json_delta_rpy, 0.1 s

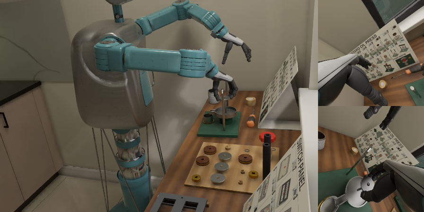R 471 14 143, 0 0 -100, 94 35 0, 43, tips 16 17 124, 23 76 125, 6 75 125. L 543 166 262, 0 0 -100, -100 -8 0, 96, tips 15 12 123, 24 -105 124, 6 -106 125. Base. Camera 380 -1303 680, -14 91 -39, 99 10 -12

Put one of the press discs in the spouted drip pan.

{"right": {"position": {"x": 0.9, "y": -0.2, "z": -1.8}, "grip": 0.29}}
